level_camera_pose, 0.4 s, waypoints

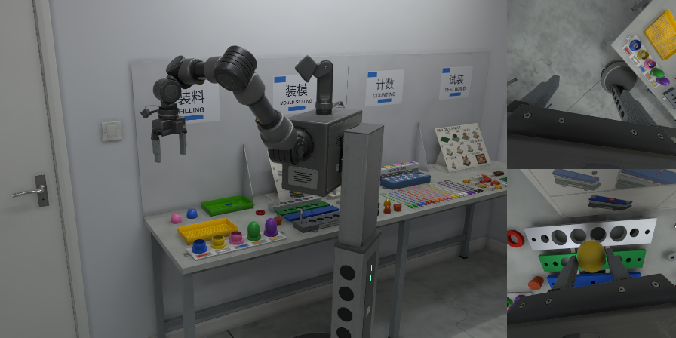R 228 752 2223, -2 100 -2, 81 3 59, 50. L -273 373 1447, 0 100 0, 53 0 85, 110. Base. Camera 1660, 0 28 96, 100 0 0
R557688806498600498581503559050 L432593612500600500553500585110 B500500500

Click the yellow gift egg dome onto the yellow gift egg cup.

R525690782499600499581501558047
